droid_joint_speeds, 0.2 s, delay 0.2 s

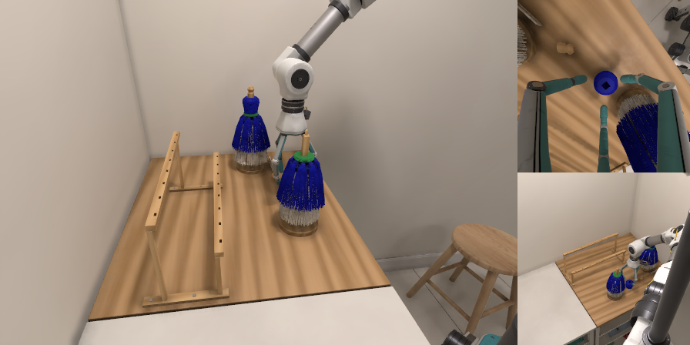R joints -8 95 -41 78 -71 44 83, 295 -660 80, 0 -1 -100, 25 97 -1, 71, tips 0 -42 200, 36 21 200, -36 21 200. Torso joints 528. Base. Camera 825 -114 518, -53 -69 -49, -79 61 1

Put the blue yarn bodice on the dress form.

[0.00, -0.11, 0.03, -0.07, -0.09, 0.01, 0.01, 0.59, 0.000, 0.000, 0.000, 0.000, 0.000, 0.000, 0.000, 0.000, 0.000, 0.000, 0.000, 0.000, 0.00]
